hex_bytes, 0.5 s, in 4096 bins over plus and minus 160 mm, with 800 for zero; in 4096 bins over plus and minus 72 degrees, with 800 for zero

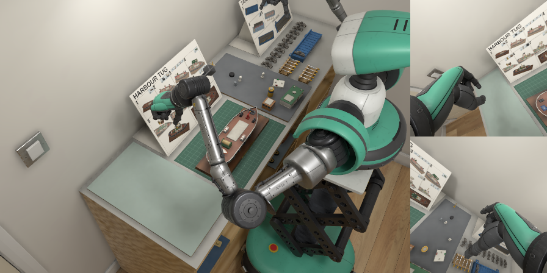R 281 778 1303, -1 100 0, -83 -1 55, 72, tips 15 -12 123, 15 105 124, 6 44 74, -9 40 66, -21 39 60. L -105 790 719, 1 100 0, 84 -1 -54, 9, tips 15 -30 124, 15 -64 125, 6 -43 74, -10 -40 66, -22 -39 59. Base. Camera 1155, 0 77 64, 100 0 0

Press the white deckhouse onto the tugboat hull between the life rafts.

81D753A477FA80765476B8058C68107FC74D810800800800800800800800800800800800800800800800E6D800800800800800800800800800800800800800800800800800800
